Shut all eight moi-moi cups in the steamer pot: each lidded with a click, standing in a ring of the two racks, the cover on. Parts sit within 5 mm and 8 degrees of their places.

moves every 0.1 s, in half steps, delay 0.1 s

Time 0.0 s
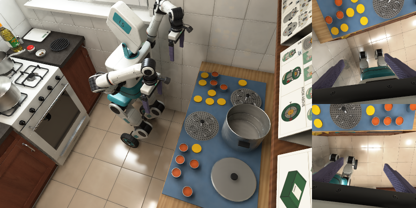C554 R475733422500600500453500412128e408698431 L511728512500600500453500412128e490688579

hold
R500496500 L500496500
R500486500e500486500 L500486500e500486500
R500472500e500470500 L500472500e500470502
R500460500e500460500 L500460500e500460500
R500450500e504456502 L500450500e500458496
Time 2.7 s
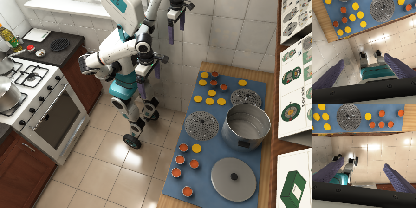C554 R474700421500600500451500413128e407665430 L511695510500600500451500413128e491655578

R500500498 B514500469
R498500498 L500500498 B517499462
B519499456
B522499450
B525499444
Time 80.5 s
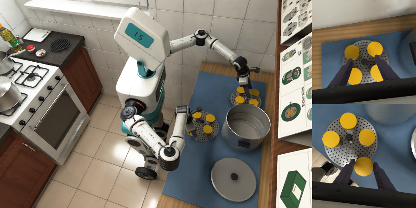C554 R532798410527596506525499403058e494714336 L630790475541590486468500405070e551722539

R517510560502496500500
R509506531
R503502510
L500500500
hold
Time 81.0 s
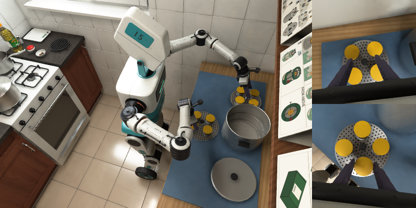C554 R535800424527596508528500404058e506715347 L630790475540590487468500405070e551721538

L500500500500500500469
hold
L500500500
hold
hold
hold
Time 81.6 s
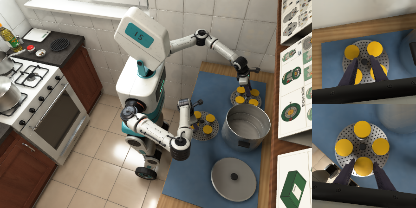C554 R535800424527596508528500404058e506715347 L630790475540590487468500405039e551721538

R500500500 L500504500
R500508500 L500520502
R500518500502500498500 L500536502498500502500
R500522500 L500540502
R500518498 L500536500500500500500
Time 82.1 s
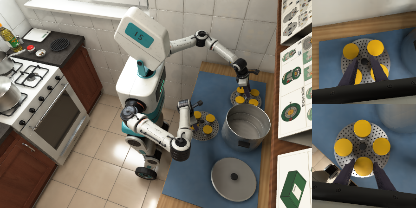C554 R535803424528596509528500404058e506716347 L630795475540591486468499405039e551723538

R500514500 L500526500
R500510500 L500516500
L500508500
L500502500
hold
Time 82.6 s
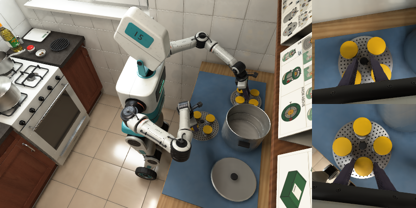C554 R535805424528596508528500404058e506719347 L630800475540591486468500405039e552726538

hold
R500502500500500500512 L500500500500500500461
hold
hold
hold
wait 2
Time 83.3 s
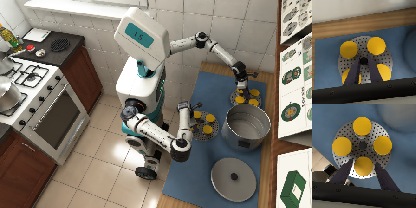C554 R535806424528596508528500404070e506719347 L630800475540591486468500405023e552726538

R500490500 L500496500
R500474500 L500488500
R510464483498502500500 L500474500
R527464452498506500500 L502458498
R541470427500508498500 L502448498e498470502
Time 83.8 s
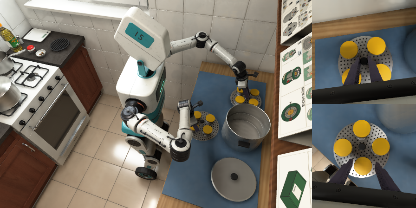C554 R536801422528596508527500404070e505716346 L630799475539591486468500405023e551725538

R546476418502510498500 L500440500
R548484414500510498500 L498434500
R550490412500510498500 L498434500
R550498412500512498500 L500432500
R550502412498512498500 L500430500
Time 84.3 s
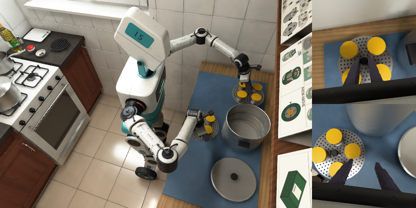C554 R548795400530595506519500402070e490715333 L630783475540591486468500405023e551718539

R550502412498512498500e473502483 L500428498
R548502412500512498500e475502486 L500428498
R550504410500510498500e481506488 L498430498
R550506412498510498500 L498430498
R550506412498512496500 L495432487
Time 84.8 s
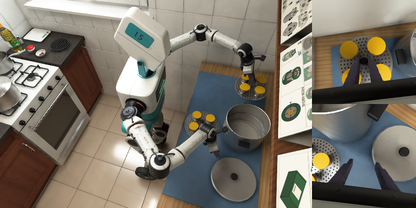C554 R562796376531595503508501400070e483716328 L630765475539591486468500405023e550710537

R548504412498512496500 L492440475
R548504412498512498500 L486456459
R550506412500512498500 L481474444
R548504420500510496500 L478488438
R536502437498508498500 L478494436
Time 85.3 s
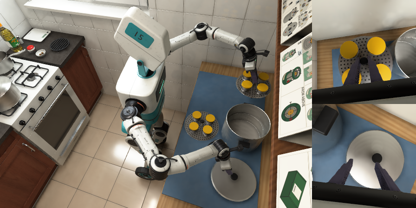C554 R576798352533594500497500400070e483720328 L627752466540591486468500405023e550704531

R522500460 L476496436
R510500483498502498500 L478496438
L478496438
L478496436
L478496436
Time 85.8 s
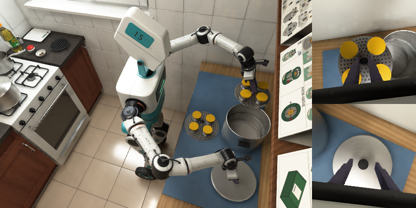C554 R581798342534594498494500400070e486721329 L621752449540591486468500405023e552703519

L478496436
L476496436
L476496436
L478496438
L478496438
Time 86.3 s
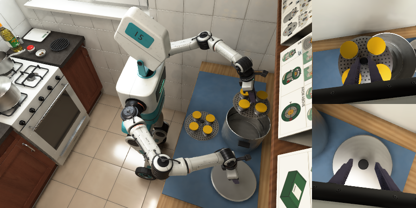C554 R581798342534594497494500400070e485721329 L614752431540591486468500405023e551702505

L478496436
L476496436
L477496442
L482496452
L489496469
